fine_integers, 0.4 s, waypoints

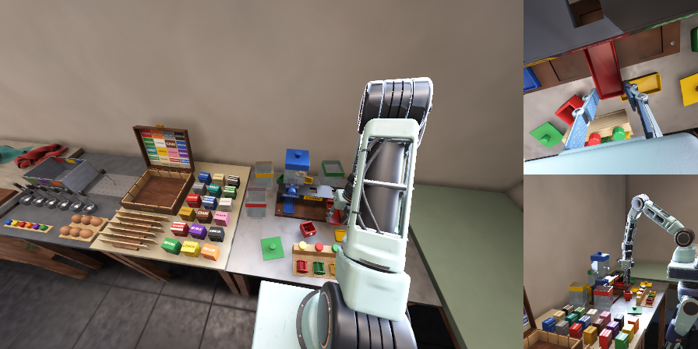R 445 -135 94, 0 0 -100, 1 -100 0, 55. Base. Camera -1 147 832, 67 10 -74, 15 -99 0
44520,-13504,9386,31388,137,-23,5492,0,0,0

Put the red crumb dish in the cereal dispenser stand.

49311,-13501,7117,31410,144,107,4923,2,-2,0
